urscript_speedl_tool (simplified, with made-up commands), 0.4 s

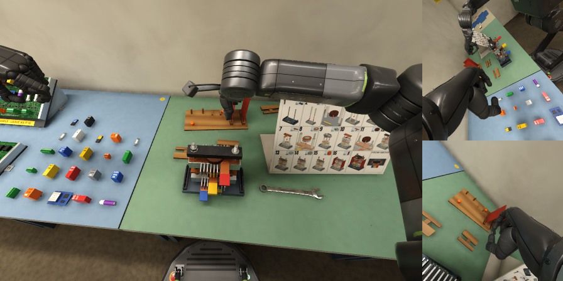R 52 365 399, 11 99 3, -9 -2 100, 5, tips 18 32 106, 18 60 108, 7 45 63, -10 42 56, -22 42 51. L -401 247 301, 0 100 0, -100 0 0, 17, tips 17 -25 106, 17 -69 108, 6 -44 74, -10 -40 66, -21 -39 60. Base. Head 0 48. Camera 564, 0 79 62, 100 0 0

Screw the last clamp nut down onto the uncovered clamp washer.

right: speedl(in_tool([-0.015, -0.217, -0.075, 0.02, 0.01, 0.16]), a=5)
right: rq_move(255)
right: set_thumb([0.000, 0.000, 0.000])
right: set_index([0.000, 0.000, 0.000])
right: set_middle([0.000, 0.000, 0.000])
right: set_ring([0.000, 0.000, 0.000])
right: set_little([0.000, 0.000, 0.000])
left: speedl(in_tool([0.000, 0.000, 0.000, 0.00, 0.00, 0.00]), a=5)
left: rq_move(210)
left: set_thumb([0.000, 0.000, 0.000])
left: set_index([0.000, 0.000, 0.000])
left: set_middle([0.000, 0.000, 0.000])
left: set_ring([0.000, 0.000, 0.000])
left: set_little([0.000, 0.000, 0.000])
set_base([0.000, 0.000, 0.000])
set_head([0.00, 0.00])
